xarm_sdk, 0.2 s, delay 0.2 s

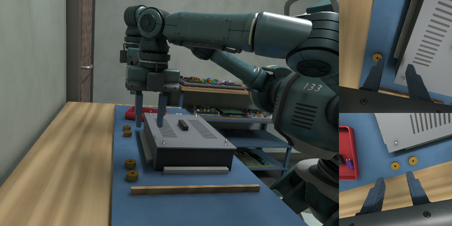R 585 -121 145, -1 3 -100, 7 100 3, 38. L 564 100 111, -1 0 -100, -100 -6 1, 38. Base. Camera 648 643 272, -22 -94 -24, -97 20 10
right.set_servo_cartesian([585.4, -121.5, 144.9, 178.2, -0.9, 176.1])
right.set_gripper_position(296)
left.set_servo_cartesian([564.1, 99.7, 110.6, 179.4, 0.1, -86.8])
left.set_gripper_position(296)
base.move(0.0, 0.0, 0.0)

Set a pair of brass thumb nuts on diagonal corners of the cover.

right.set_servo_cartesian([599.5, -122.2, 79.5, 179.6, -0.2, 220.8])
left.set_servo_cartesian([602.5, 129.7, 73.6, 179.5, 0.2, -84.9])
